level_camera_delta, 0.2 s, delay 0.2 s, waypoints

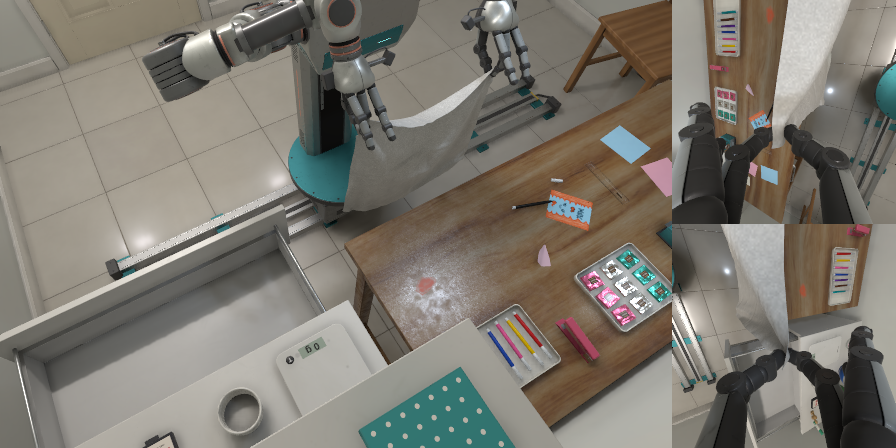R 56 745 652, 21 91 -37, 45 -42 -79, 0, tips 0 -6 143, 23 83 143, 0 6 149, -23 78 145. L 355 745 821, 12 90 -42, -49 42 76, 0, tips 0 8 146, 23 -87 141, 0 -7 148, -23 -78 145. Base. Camera 1857, 1 87 49, 100 -1 0

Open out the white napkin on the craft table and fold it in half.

R505565481500500500501t500533477i500505496m500448451r500500500 L514565485t500462472i500497499m500552452r500500500 B500500500
